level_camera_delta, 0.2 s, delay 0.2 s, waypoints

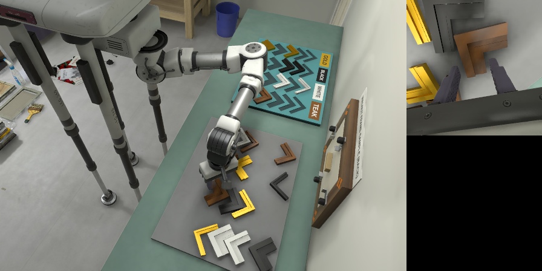R 48 855 476, 0 100 0, -90 0 -43, 48. Base. Camera 896, 0 79 62, 100 0 0

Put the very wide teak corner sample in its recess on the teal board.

R500516500499499500500 B500500500
